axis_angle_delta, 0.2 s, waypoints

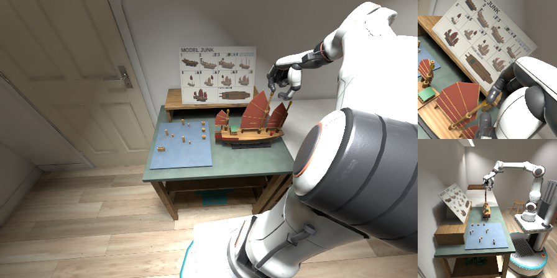R 532 -210 318, 7 2 -100, 97 24 7, 10, tips 24 45 154, 24 90 158, 9 61 105, -14 57 94, -31 56 84. Base. Head -8 47. Camera 20 144 648, 67 -9 -73, -14 -99 0

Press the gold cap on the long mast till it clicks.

position: -0.1 0.0 0.3; rotation: 0.96 0.25 0.12 0.5; gripper: 0.9; thumb: 0.0 0.0 0.0; index: 0.0 0.0 0.0; middle: 0.0 0.0 0.0; ring: 0.0 0.2 -0.2; little: 0.1 -0.1 -0.1
base: 0.0 0.0 0.0
head: 0.0 -0.7
